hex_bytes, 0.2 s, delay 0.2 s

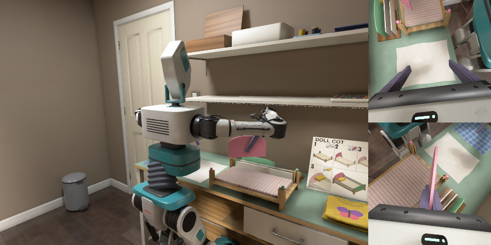R 373 426 1320, -49 87 2, 4 0 100, 6. L 36 432 1468, 31 91 -29, -67 0 -74, 128. Base. Camera 610, -1 18 98, 100 4 0

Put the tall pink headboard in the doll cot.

8F57E689A8C87F8684FF0800800800800800800000800800800
